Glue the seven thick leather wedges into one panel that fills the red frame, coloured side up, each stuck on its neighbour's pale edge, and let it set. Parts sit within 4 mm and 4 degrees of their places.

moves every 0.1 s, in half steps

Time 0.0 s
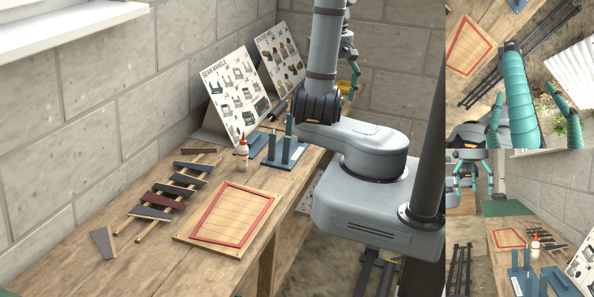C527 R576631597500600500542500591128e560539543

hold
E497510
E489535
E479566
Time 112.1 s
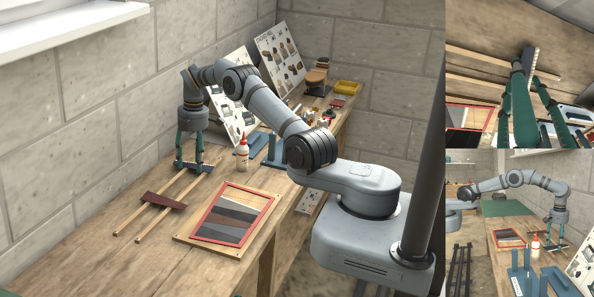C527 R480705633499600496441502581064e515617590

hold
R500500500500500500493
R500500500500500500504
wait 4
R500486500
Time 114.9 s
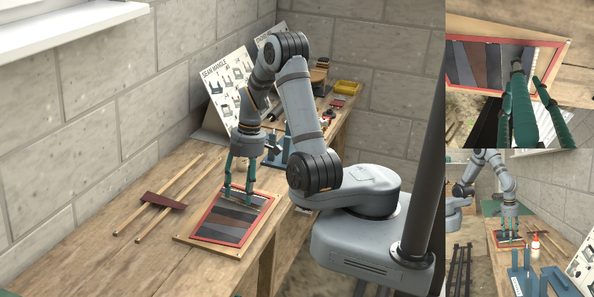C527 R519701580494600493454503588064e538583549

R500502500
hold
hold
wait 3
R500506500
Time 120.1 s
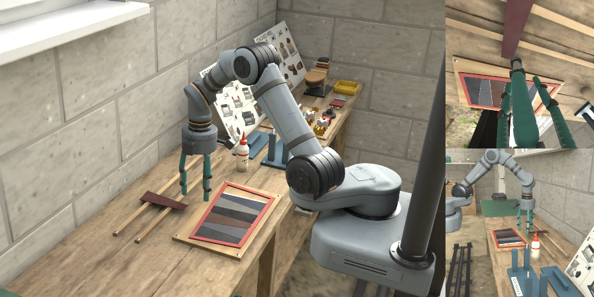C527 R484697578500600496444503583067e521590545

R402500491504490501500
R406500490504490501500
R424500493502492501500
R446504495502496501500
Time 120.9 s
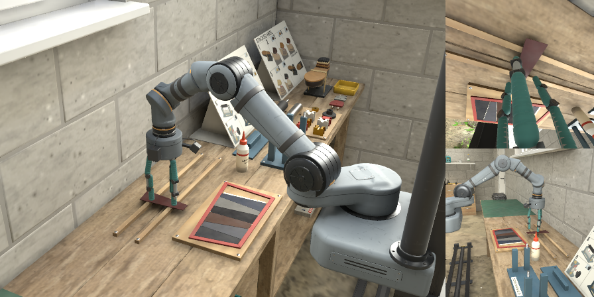C527 R463700575500600499438501578067e506599546

hold
R502500501
hold
hold
hold
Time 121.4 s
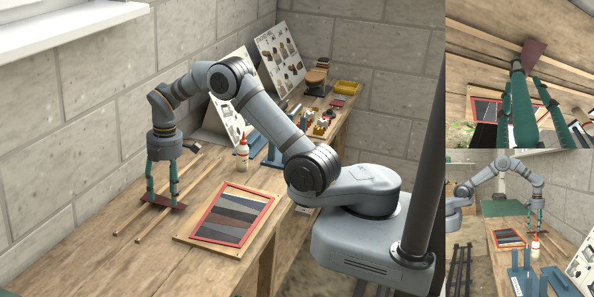C527 R463700575500600499438501578067e506599546

R500508500
R498518499
R497522500
R497518500
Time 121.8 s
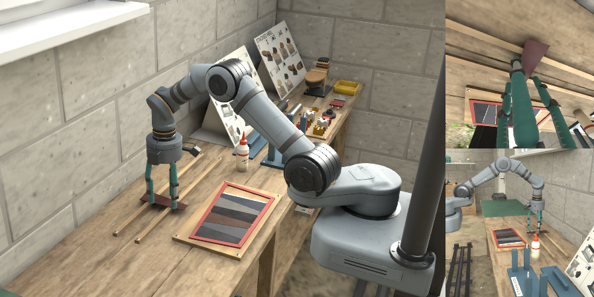C527 R463703575500600499437501578067e505601546

R500510500
R500504500
hold
hold
R500500500500500500485
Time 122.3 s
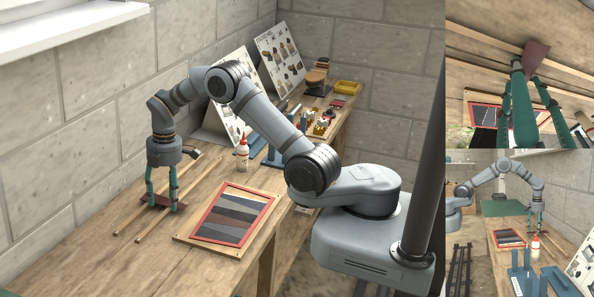C527 R463705575500600499438501578067e505602546

hold
hold
hold
hold
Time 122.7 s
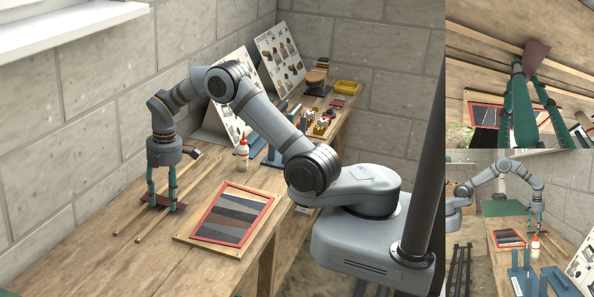C527 R463705575500600499438501578058e505602546

hold
R500500500500500500493
R500500500500500500504
hold
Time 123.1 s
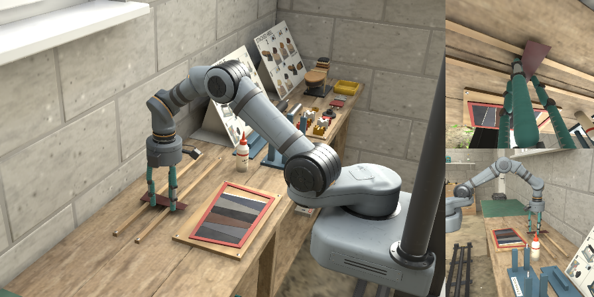C527 R463705575500600499438501578057e505602546

hold
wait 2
R500486500
R503470500
R514464502
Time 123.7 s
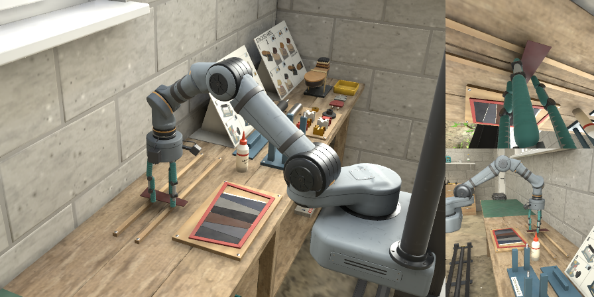C527 R463700575500600499438501578057e506600546

R530468505
R556482512498500499500
R579494516497500497500
R596500517e550474504
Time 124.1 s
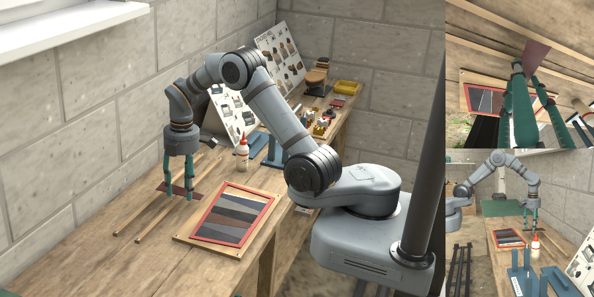C527 R477697578500600498437501578057e513593546

R605500519497500497500e554476505
R608498519
R608498522497500495500
R608500522
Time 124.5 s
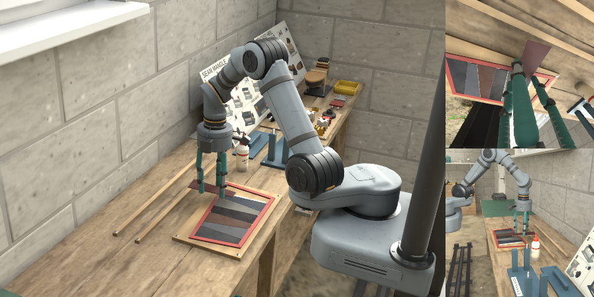C527 R501697583501600496438503578057e526587547

R604500521495500496500
R598500519
R586500517498500496500
R560506513
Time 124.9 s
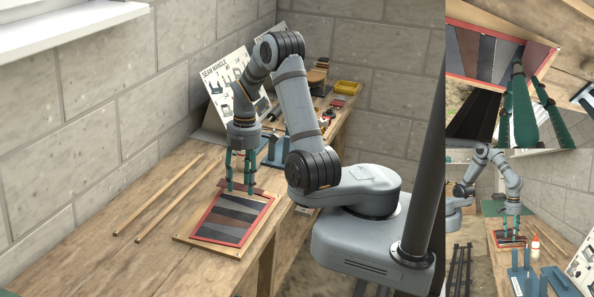C527 R521697587502600495437505578057e536583551

R535512509
R516516503
R504512501
R500506500
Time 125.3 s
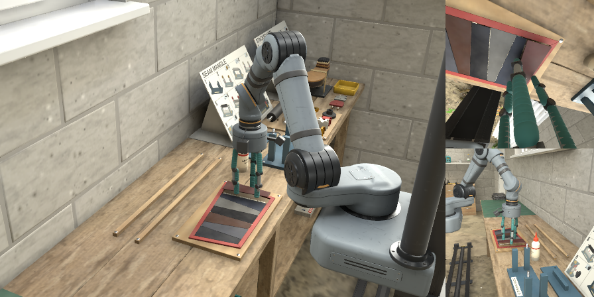C527 R524700587503600494438506578057e538584553

hold
hold
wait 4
R500508500498502499500
R498514499
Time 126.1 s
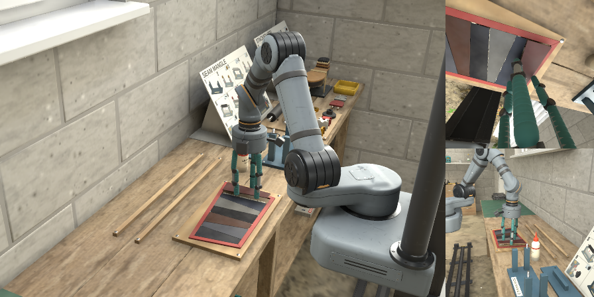C527 R524701587504600494438507578057e537584554

R498514499500502500500
R500510500
R500506500
hold
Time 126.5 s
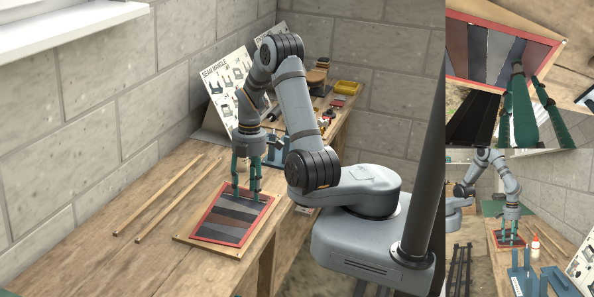C527 R524703587503600494439507579057e537586555

R499500504
R499500504
R499502504503500500500
R499502502504500501500
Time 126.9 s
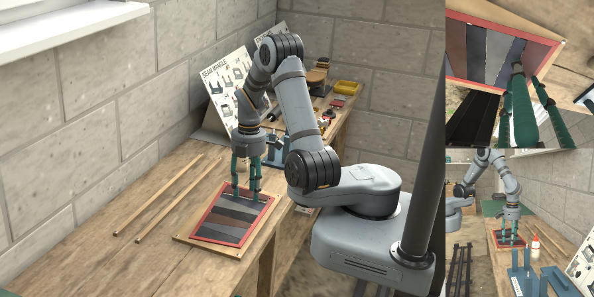C527 R524703588504600495439506579057e536586555

hold
hold
hold
R499500502500500500510
R499500502500500500506
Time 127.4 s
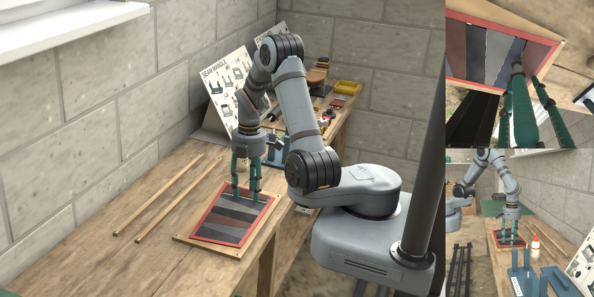C527 R524703588503600496438506579059e536586554

hold
hold
R500494500
R500484500
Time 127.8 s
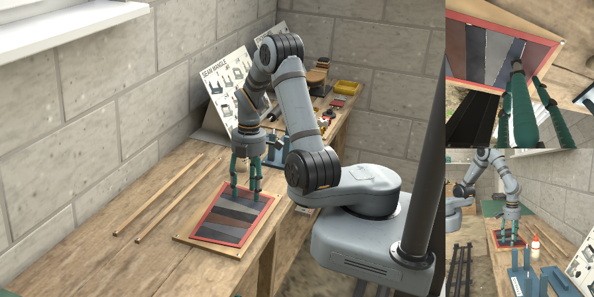C527 R524703588503600496439505579063e537586554

R500482500
R500490500
hold
R500500500
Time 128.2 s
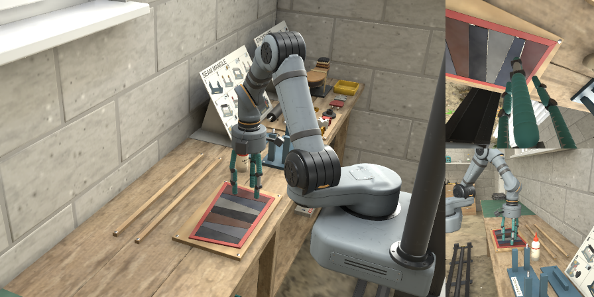C527 R524700588503600496439505579063e537584553

hold
hold
R500504524506500502500
R503510545510500506500
R502514534
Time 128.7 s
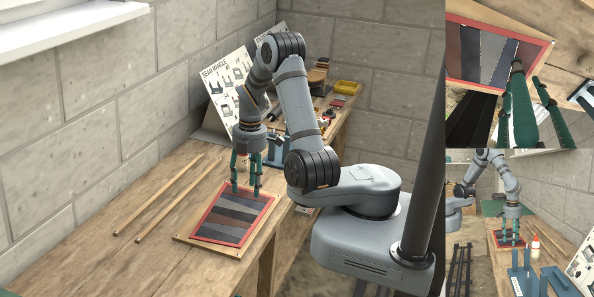C527 R524701593501600499439501579063e538585555

R501514511
R500512500
R500508500
R500504500
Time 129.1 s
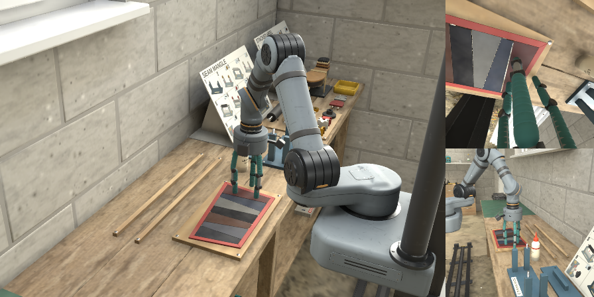C527 R524704594500600500438500579063e538586557

hold
hold
R500492500
R500478500501502498517
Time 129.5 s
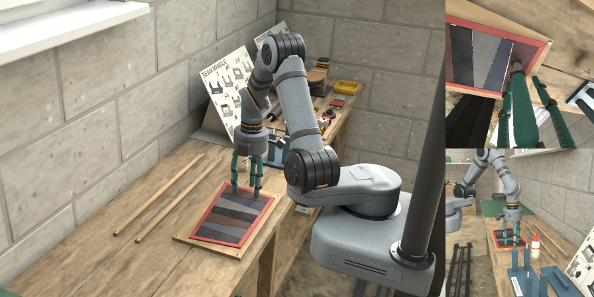C527 R524703594500600500438500579063e538586556

R497460497
R494448492500500500500
R488444484
R478442476
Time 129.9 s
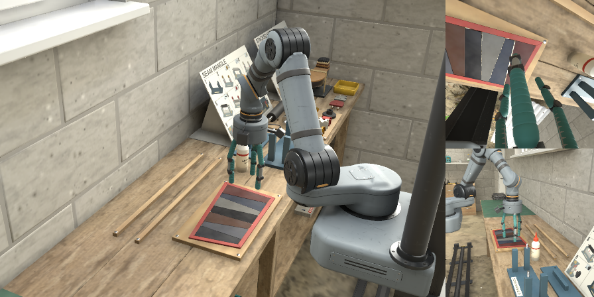C527 R523693592500600501439499579081e539581550

R471432467
R467424461
R470428464
R474440469
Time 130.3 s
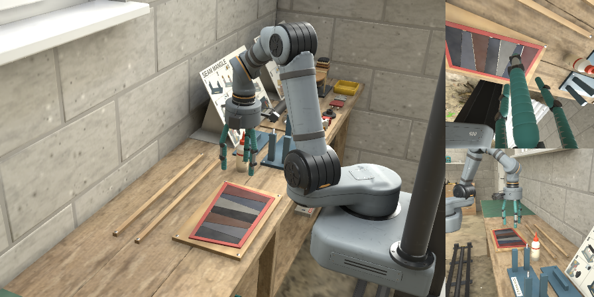C527 R516677585500600501439499579081e541575538

R480458480
R488474487
R495488493
hold
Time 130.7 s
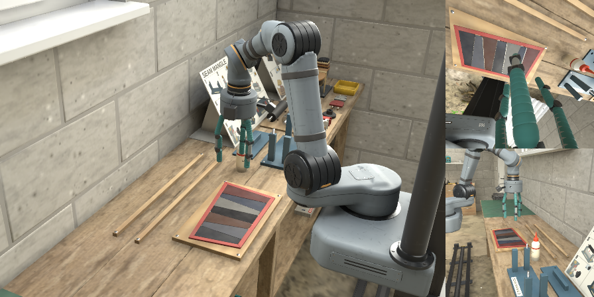C527 R513670581500600501439499579080e541573534

hold
hold
hold
hold
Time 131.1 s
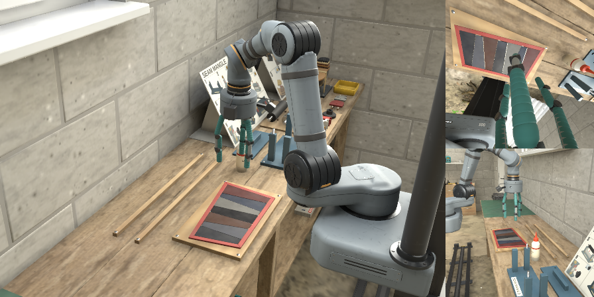C527 R513670581500600500439500579081e541573534

hold
hold
hold
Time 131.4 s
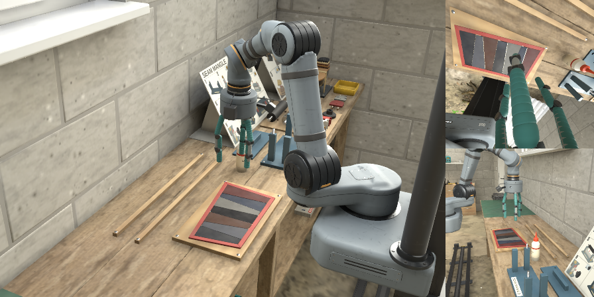C527 R513670581500600500439500579081e541573534

hold
hold
hold
hold
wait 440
done
